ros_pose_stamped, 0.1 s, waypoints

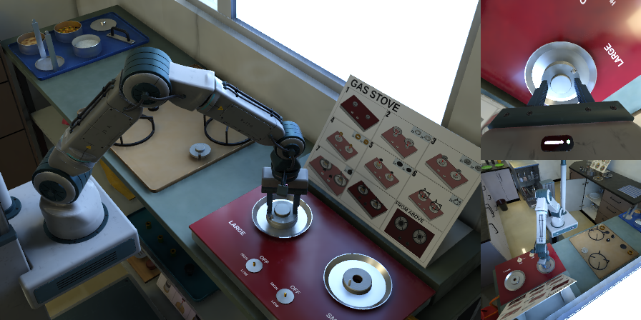R 484 -324 103, 0 0 -100, -75 66 0, 53. Base. Camera -189 -1023 1114, 46 60 -66, 79 -61 0
pose: {position: {x: 0.4843, y: -0.3245, z: 0.1033}, orientation: {x: 0.413, y: -0.911, z: -0.001, w: 0.001}}
gripper: {position: 0.0528}
base: {forward: 0.0000, left: 0.0000, turn_left: 0.000}

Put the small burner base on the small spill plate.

pose: {position: {x: 0.4844, y: -0.3196, z: 0.1141}, orientation: {x: 0.409, y: -0.912, z: -0.001, w: 0.002}}
base: {forward: -0.0001, left: 0.0000, turn_left: 0.000}
